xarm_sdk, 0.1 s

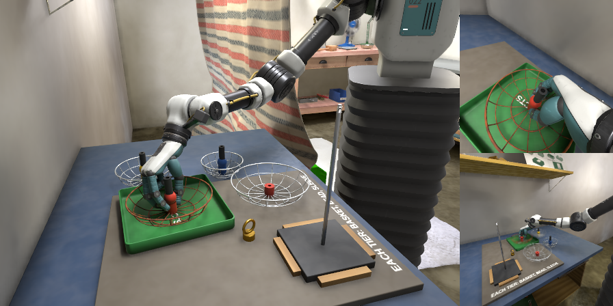R 589 -529 904, 21 31 -93, 82 -57 0, 16, tips 14 30 124, 24 61 125, 5 61 125, -10 43 56, -22 41 51. Base. Camera 1127 -207 1290, -87 -29 -40, -31 95 -2
arm.set_servo_cartesian([588.8, -529.0, 903.8, -179.9, -21.9, 55.1])
arm.set_gripper_position(138)
arm.move_thumb(14.0, 30.3, 123.7)
arm.move_index(24.2, 61.2, 125.1)
arm.move_middle(5.4, 60.6, 124.9)
arm.move_ring(-10.2, 42.8, 56.1)
arm.move_little(-21.8, 41.4, 50.9)
base.move(0.0, 0.0, 0.0)

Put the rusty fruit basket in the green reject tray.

arm.set_servo_cartesian([589.1, -529.5, 902.0, -179.8, -21.9, 55.0])
arm.set_gripper_position(127)
arm.move_thumb(14.0, 29.7, 123.8)
arm.move_index(24.2, 61.7, 125.1)
arm.move_middle(5.4, 61.6, 125.3)
arm.move_ring(-10.3, 43.0, 56.0)
arm.move_little(-21.4, 41.2, 51.0)
base.move(-0.1, 0.0, 0.0)
